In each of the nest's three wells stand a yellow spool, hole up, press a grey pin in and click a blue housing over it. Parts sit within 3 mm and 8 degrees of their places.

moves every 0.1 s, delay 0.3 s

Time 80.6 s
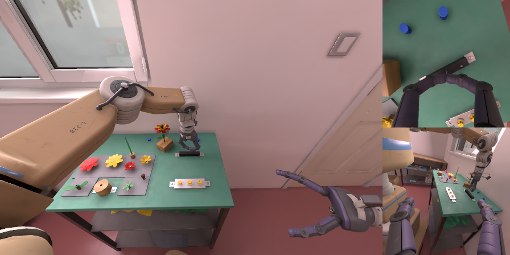C537 R566591291406521527523481595126t500426646i500574647e628580216 L498623366505599509591500457000t500507630i500494631e457534323

hold
Lt500496498i500506496
hold
L499498498i500507496
L499494494t500496497
L498491488
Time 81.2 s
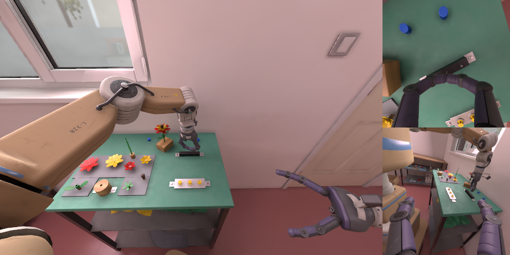C537 R566591291406521527523481595126t500426646i500574647e628580216 L498623366505599509591500457000t500507630i500495631e457534323

L497491475499503501500t500495497i500507495
L498491462497506502500
L498493454496507503500i500508495
L498495451496508502500t500494496i500509494
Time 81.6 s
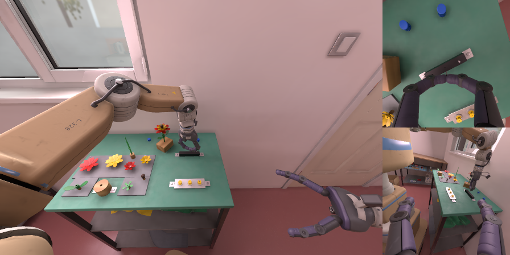C537 R566591291406521527523481595126t500426646i500574647e628580216 L498621362504599509590500457000t500507630i500495631e455532323

L498497449496508502500i500510493
L498497453496507503500
L498499458496507503500
L499502465496507502500
